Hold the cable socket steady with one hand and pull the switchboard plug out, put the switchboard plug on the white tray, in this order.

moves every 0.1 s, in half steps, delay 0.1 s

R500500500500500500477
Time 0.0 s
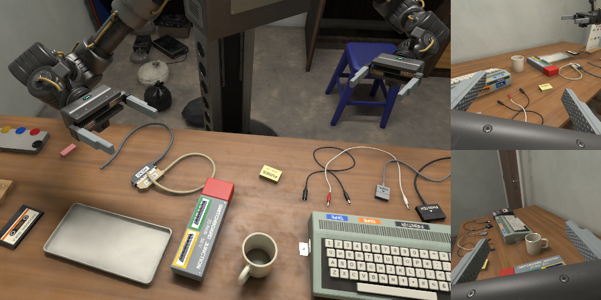C551 R455605344586507450451487414110e388635431 L588625394428508431434523571110e649631503

R499514503505502504500
R497536506510504510500
R493558511516508516500
R490574515521508520500
R486584520524510526500
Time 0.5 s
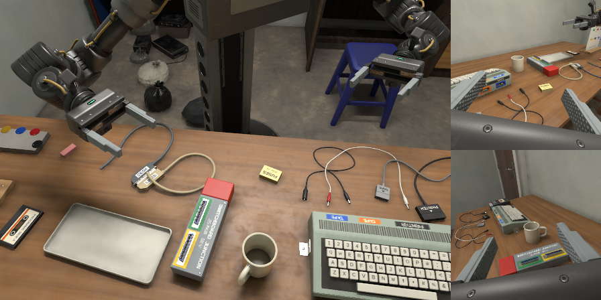C551 R454614345583518448449490415087e387634433 L588625394428508431434523571110e649631503

R483586523525510527500
R481584527526510526500
R478584531525510525500
R475582533525510525500
R472580536525510527500
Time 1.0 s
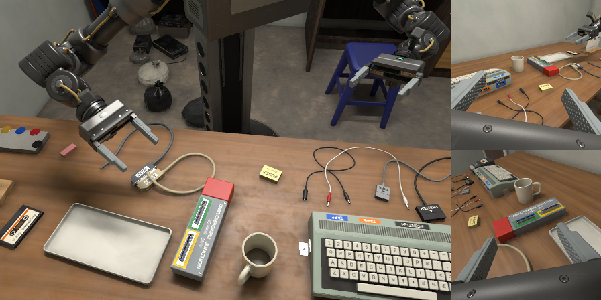C551 R449635352572546448443496418087e383630439 L588625394428508431434523571110e649631503

R471576537525510527500e471458521
R468574541524512526500e471454521
R472564539522510522500e478466515
R477548532517508518500
R486530520511504512500
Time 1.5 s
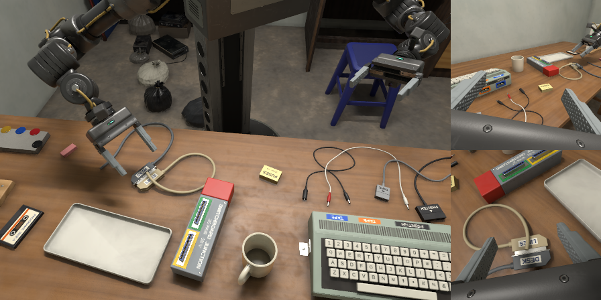C551 R442653361555569454436499423087e378622445 L588625394428508431434523571110e649631503

R493514508
hold
hold
R500502500
R507520496
R513542490
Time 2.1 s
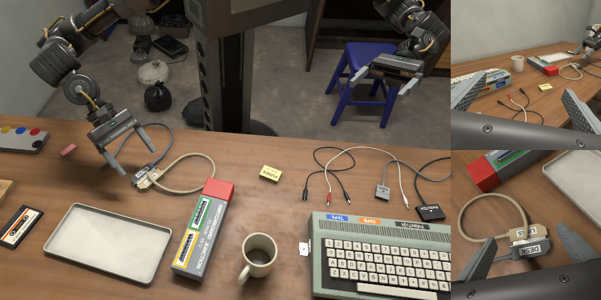C551 R441656363552573456435500424087e377621445 L588625394428508431434523571110e649631503

R518556487
R517556486
R515546489
R510532494
R503518498
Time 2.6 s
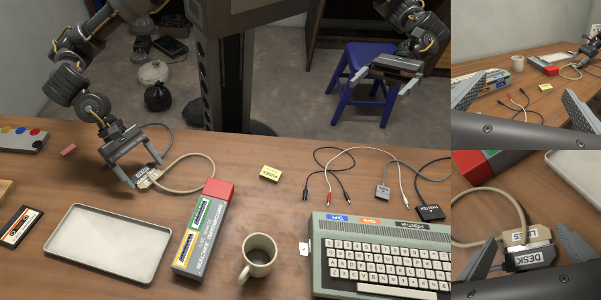C551 R445668360552573456436500424087e382628444 L588625394428508431434523571110e649631503

R502508499
R500504500
hold
hold
R500498500500500500473
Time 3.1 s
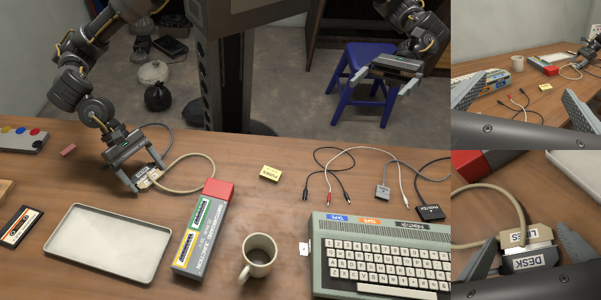C551 R445671360552573456435500424087e383630444 L588625394428508431434523571110e649631503

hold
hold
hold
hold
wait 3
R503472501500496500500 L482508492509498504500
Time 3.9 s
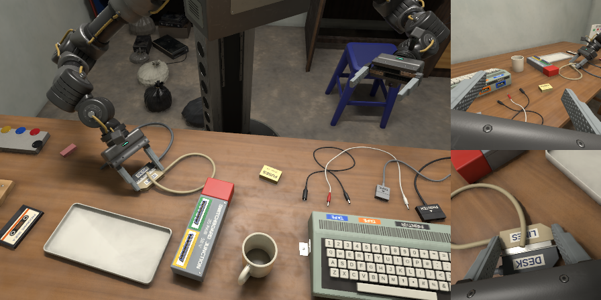C551 R445670360552573456435500424073e383630444 L588625394428508431434523571110e649631503

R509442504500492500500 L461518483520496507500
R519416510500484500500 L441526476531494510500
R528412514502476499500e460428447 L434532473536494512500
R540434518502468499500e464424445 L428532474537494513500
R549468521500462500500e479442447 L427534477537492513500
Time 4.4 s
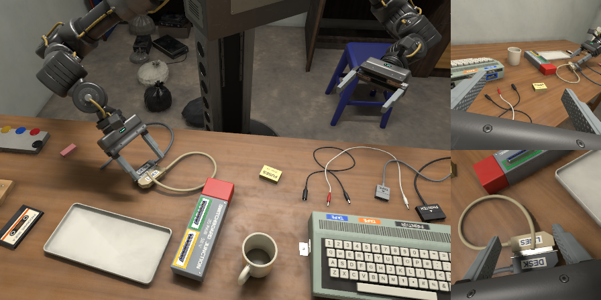C551 R448656361556573461443500418074e377620437 L578629389430517431430505572110e645635495

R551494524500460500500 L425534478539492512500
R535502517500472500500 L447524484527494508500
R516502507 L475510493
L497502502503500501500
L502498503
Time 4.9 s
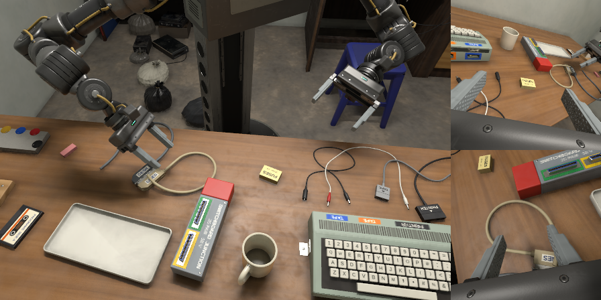C551 R458653365564573476465500406060e374611427 L564636385431528433428481566110e638639483

hold
hold
R489504497500508500527
R476506495500514500500
R462508494500522500500
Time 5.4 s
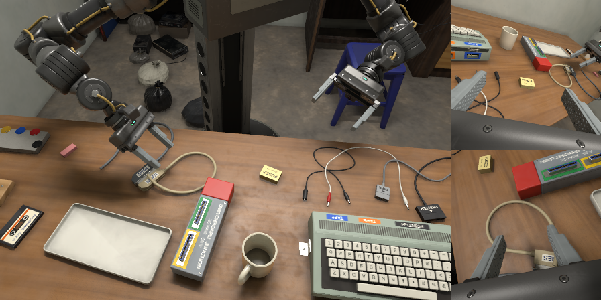C551 R457653365563573475464500407060e374612428 L564636385431528433428481566110e638638483

R452510493500528500500
R448512493500530500500
R449512495500530500500
R457510497500524500500
R469508497500518500500
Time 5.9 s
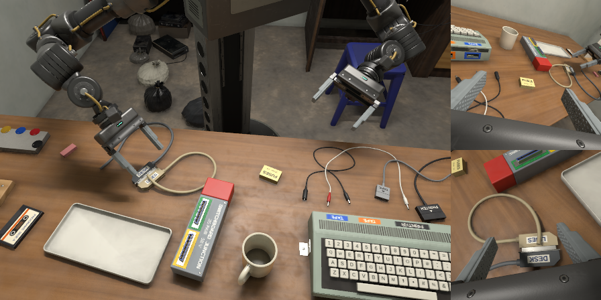C551 R446655364556573462444500417087e375616440 L564636385431528433428481567110e638638483

R483504498
hold
hold
R500500500
hold
R503510498
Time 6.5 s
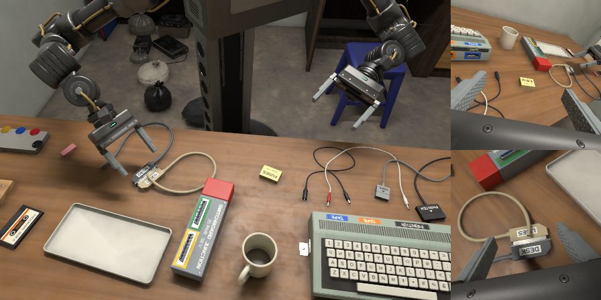C551 R441656363553573457437500422087e375618444 L564636385431528433428481566110e638638483

R509530492
R514548488500502500500
R517556486
R515550489
R512540493
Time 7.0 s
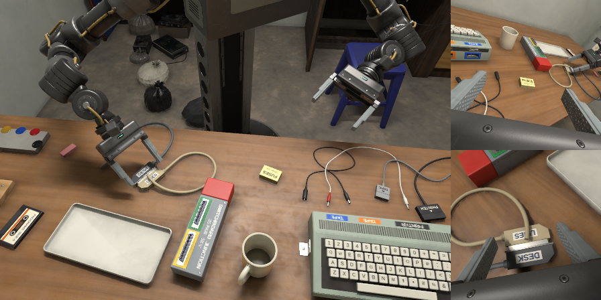C551 R444666361553573457437500422087e378623444 L564636385431528433428481566110e638638483

R507524496
R502514499
hold
hold
hold
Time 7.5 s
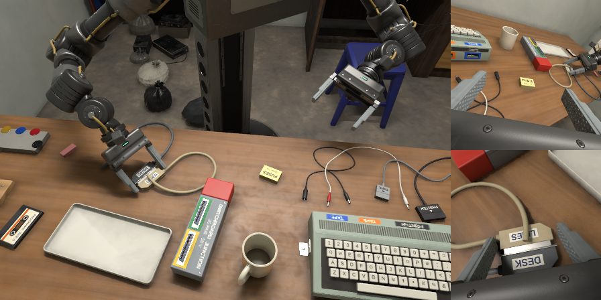C551 R445671360553573457437500422087e381626444 L564636385431528433428481566110e638638483

R500500500500500500473
hold
hold
hold
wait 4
R505470502500496500500 L479508496509498504500
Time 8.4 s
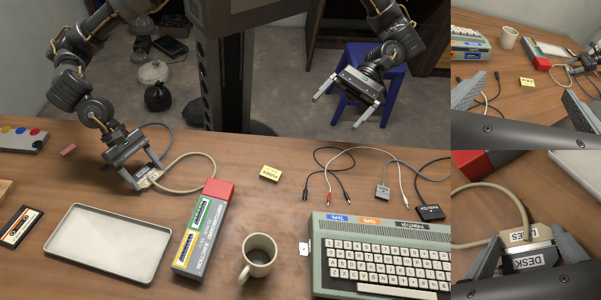C551 R445671360553573457437500422073e381627444 L564636385431528433428481566110e638638483

R513440506500488500500 L458518491520496507500
R527424512500478500500 L439524489529494511500
R540432518500468500500 L431528488534494511500
R549458521500462500500 L427528489536494512500
R552484523500460500500 L423528491538494511460
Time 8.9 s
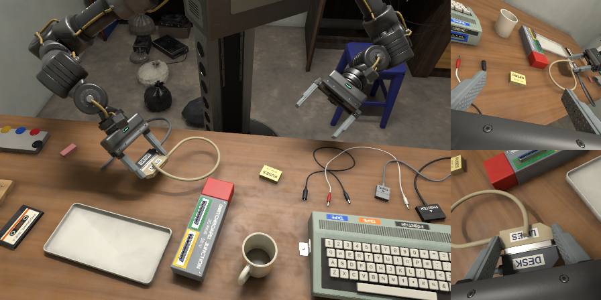C551 R451657363559573466451500413073e376618436 L551641383431536437428462558110e632640475

R553502525502460499500 L423526493536494512460
R553504525502458499500 L421524494536492512460
R552506526502458499500 L422524496536492512460
R552506526500460500500 L422522496536494512460
R552506526499460498500 L421520499536494512460
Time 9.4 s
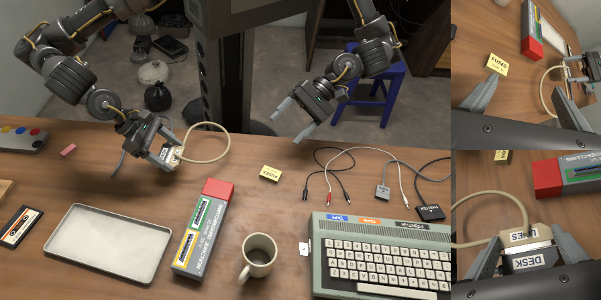C551 R465657369567574489484500401073e376612422 L532647381430547447430439537072e620641460

R552504526499460498500 L419516500537494513460
R550504527502460499500 L418516501537494513460
R547508526500460500500 L419514500536492512460
R546522524500462500500 L418512501536492512460
R541536520500468500500 L417510503536494512470
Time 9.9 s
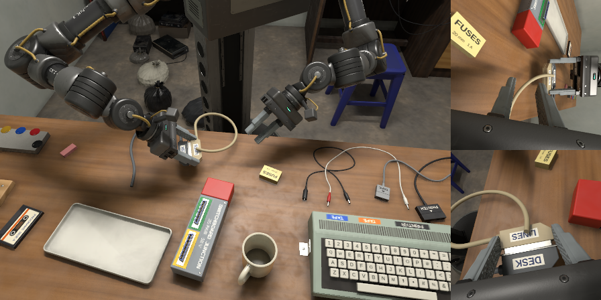C551 R477660376567574512519500402073e381608405 L511652380427555459437423511030e604640448

R532546516502478499500 L417508503536494512500
R523548512502486499500 L420506504536494512500e424494472
R511536507e514516492 L431504504529494511500
R504520502e503496494 L449502504522496506500
R500506500498500501500e498490497 L473500501511498503500
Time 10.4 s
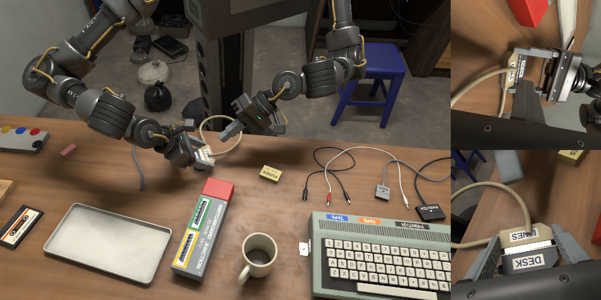C551 R483670379565573523533501406073e389617399 L492654381423557472445418484000e587639440

R500502500
hold
hold
Le512492493
L500498500e530476483
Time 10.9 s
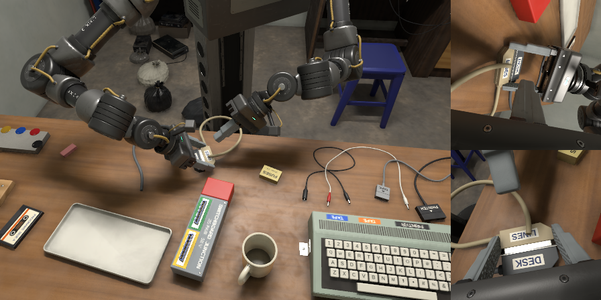C551 R483671379564573522533500406073e389616398 L489654381423557473446418481000e583638439

Le543462474
Le546456472
Le543452471
L499502498e534454474
L484514495e506474483
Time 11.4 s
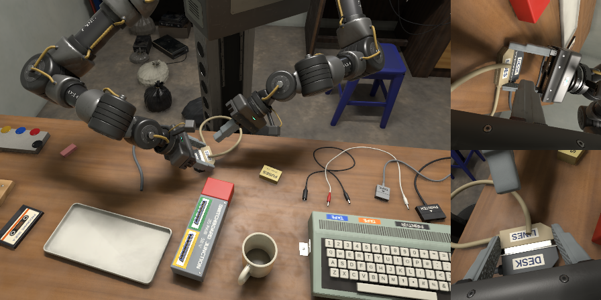C551 R483671379564573522533500406073e389616398 L489654381423558473445418481000e592629433

L469526490
L455536486
L450538485
L450540485
L457538485500500500500
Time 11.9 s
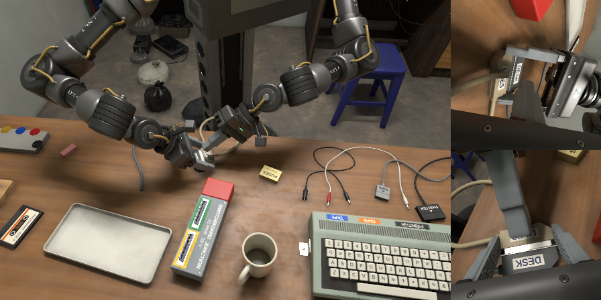C551 R483671379564573522533500406073e389616398 L480661378423558474446418481000e587627430

L469532490
L481524495
L491518496
L497516499
L500518500
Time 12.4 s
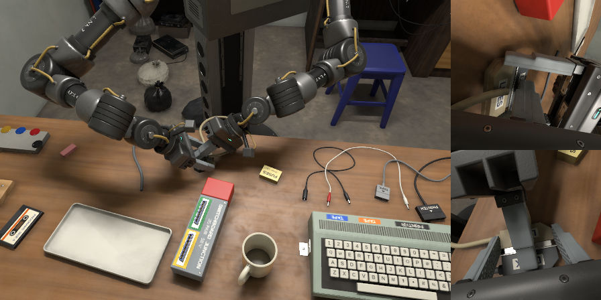C551 R483671379564573523533500406073e389616398 L474667376422557474446418482000e579628430

L501526502
L501532502
L501538502
L503540501
hold
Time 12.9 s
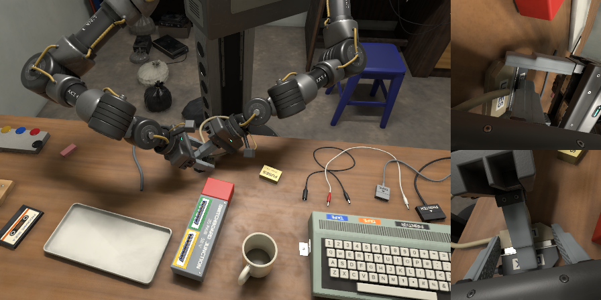C551 R483671379564573522533500406073e389616398 L474667376421554473448416483000e579629431

hold
R508498502 L500540500
R516498505 L497540499
R523498508
R529498511 L495538498
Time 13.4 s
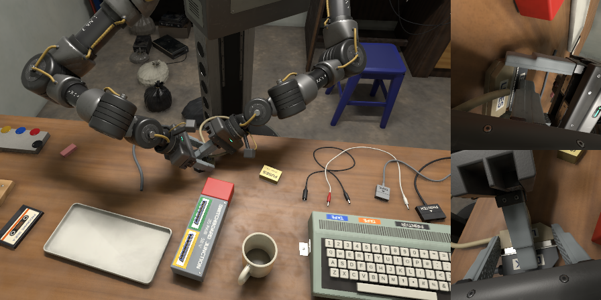C551 R483671379563574522533500405073e390616398 L474667376420554473449416483000e579630432

R534498511
R535498513 L492538498
R526498509
R510500501
R506502499 L494538497
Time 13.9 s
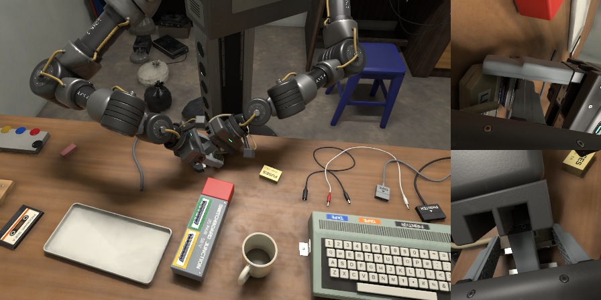C551 R489670381564574522533500406073e393620397 L474667375421554473449416483000e578629431

R506502499
R506500499
L503538501
R501500497
hold
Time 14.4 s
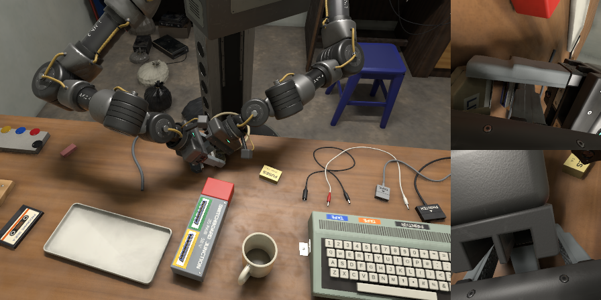C551 R491670382564574522533500406073e394621396 L472667375420554473449416483000e577629431

hold
L503518501
L504496502
L521480509
L543462515
L566446523
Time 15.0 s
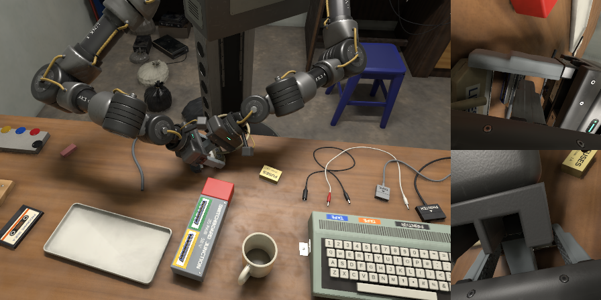C551 R490670381564573522533500406073e394621396 L474665376422557473446418481000e579628430

R500494500 L577438526
R492472493500504500500 L582436527
R483442487500510500500 L581438530500502500540
R470420476500520500500 L579442542500502500540
R459414464502528499500 L576450558500500500540
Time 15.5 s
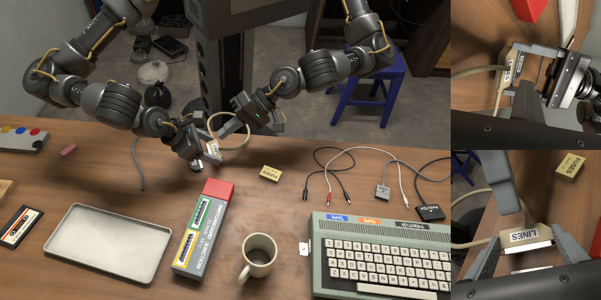C551 R488662379565573519528500404073e391616396 L494650383423557473446418482002e598625431

R447434454502534499500e442410528 L566466573500500500540
R441456448500536500500e448430541 L555480581500500500540
R436474444500540500500 L541492576503502501540
R436480444500540500500 L527498560503502501540
R436484444500540500500 L513500534500502500540
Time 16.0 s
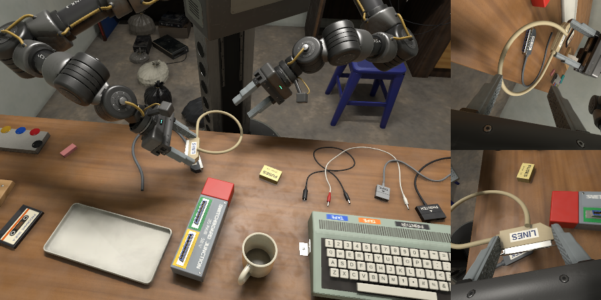C551 R474649367568573499498500400073e378598403 L508644400423558473446418481074e615624439

R433486443500540500500 L503500514500500500529
R432488444500542500500
R434488448500542500500
R436488449500542500500
R439490449501540502500
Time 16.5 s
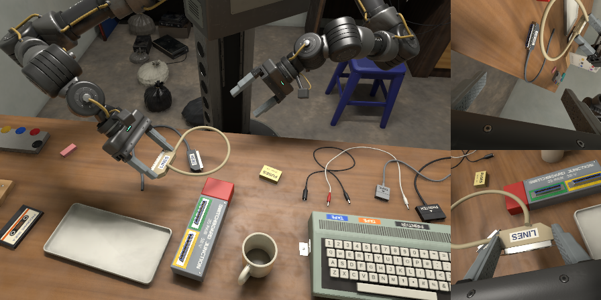C551 R458645353564573475464500407073e375604415 L509644403423558473446418481110e617625441

R439492449501542502500
R437492450498542501500
R438492452498542501500
R439490454500540500500
R442492455500540500500
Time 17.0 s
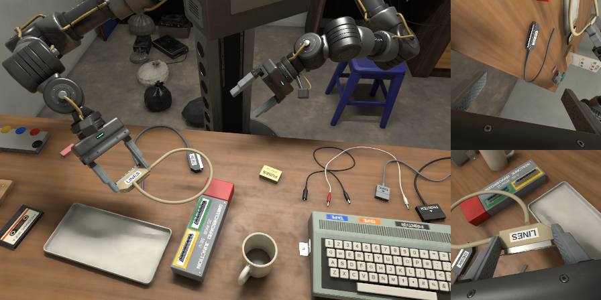C551 R443642341551573455434500425073e375608420 L509644403423558473446418481110e617625441

R442492455500540500500
R440494456500542500500
R440494456500540500500
R439508457498540501500
R439526457499540503500
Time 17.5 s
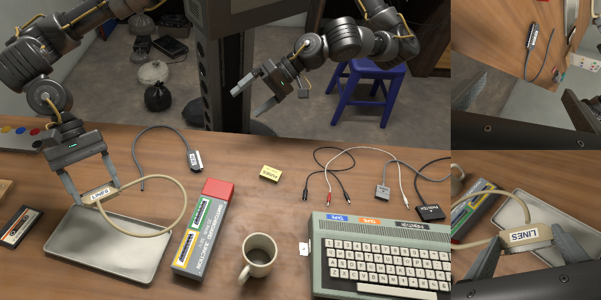C551 R428641329533573440412501452073e375607420 L509644403423558473446418481110e617625441

R446552462500534500500e504516507
R453570467500524500500
R464574477498516501500
R475562484498510501500
R490538494
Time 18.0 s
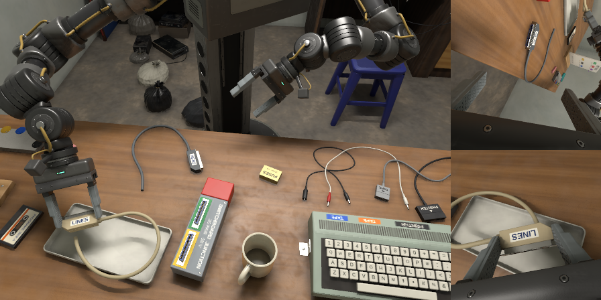C551 R416655321518573435404500474073e376612421 L509644403423558473446418481110e617625441

R497514499500502500500
R501502502
hold
hold
R490516506
R477532513
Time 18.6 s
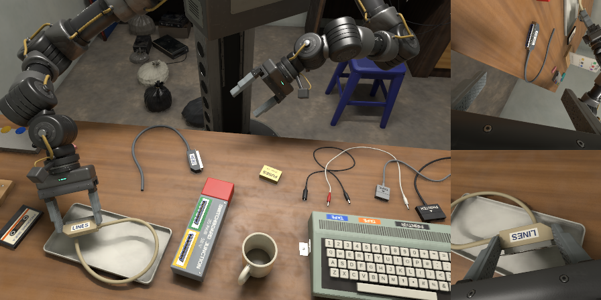C551 R415658320517573434403500475073e377614422 L509644403423558473446418481110e617625441

R477544516
R483542510
R491536505
R498528504
R501514502
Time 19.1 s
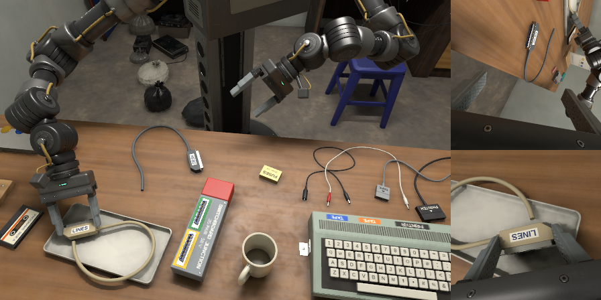C551 R410668323517573434403500475073e378619427 L509644403423558473446418481110e617625441

hold
L500500500
hold
hold
R500502500500500500511
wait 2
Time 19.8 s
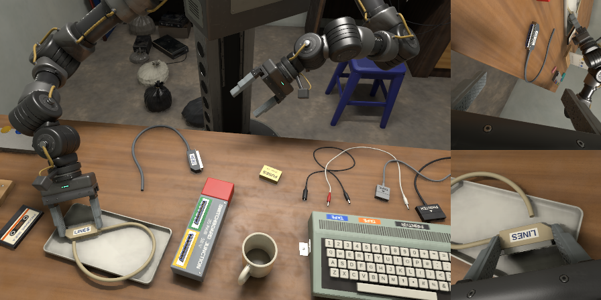C551 R410670323517573434403500475073e379620428 L509644403423557473446418481110e617625441

hold
hold
hold
R499484503
R498460508
R503438514500498500500
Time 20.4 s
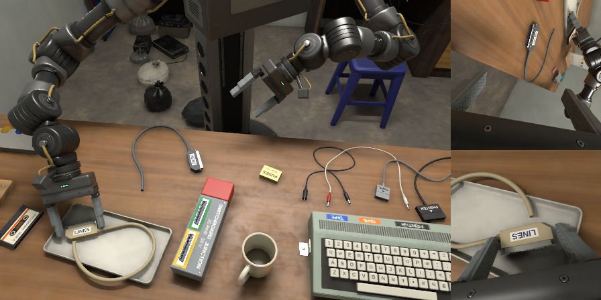C551 R410668323517573434403500475084e379620428 L509644403423558473446418481110e617625441

R515428522500492500500
R534438527500482500500
R558466529500472500500
R575490531500464500511
R581500530500462500500
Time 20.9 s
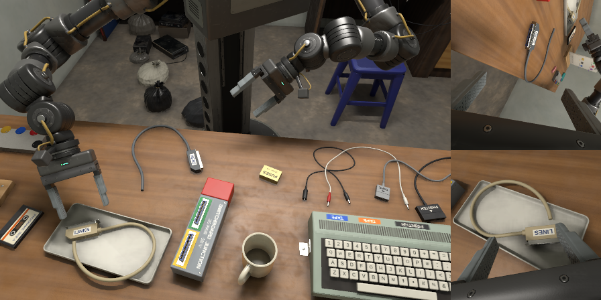C551 R418655329526573437407500462084e375613428 L509644403423557473446418481110e617625441

R581500533500460500500
R579502534500460500500
R574502536499460498500
R566502536501460497500
R561502539502460499500
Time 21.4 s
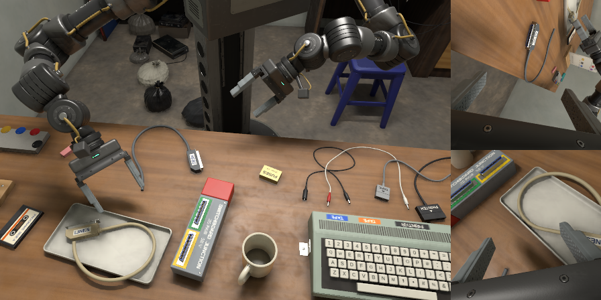C551 R437656338546573449425500433095e375612426 L509644403423558473446418481110e617625441

R557502539500462500500
R554504543499462498500
R551504545499460498500
R546502545502460499500
R544502544502462499500
